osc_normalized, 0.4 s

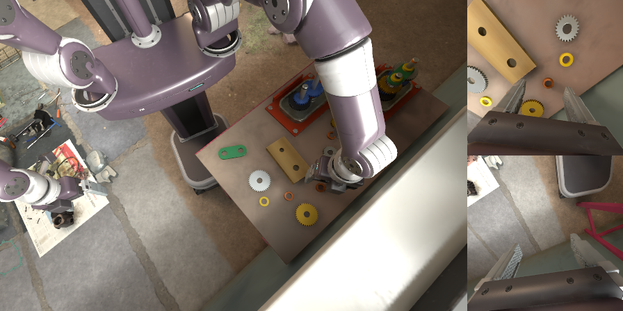R 284 -362 861, 0 0 -100, 0 100 0, 94. L 537 274 875, -1 0 -100, 65 76 -1, 72. Base. Camera 567 42 1453, -34 7 -94, 42 91 -8

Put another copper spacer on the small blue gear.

[0.000, 0.002, 0.001, 0.000, 0.000, 0.000, -1.00, 0.045, 0.007, -0.033, 0.000, 0.000, 0.000, -0.53, 0.000, 0.000, 0.000]
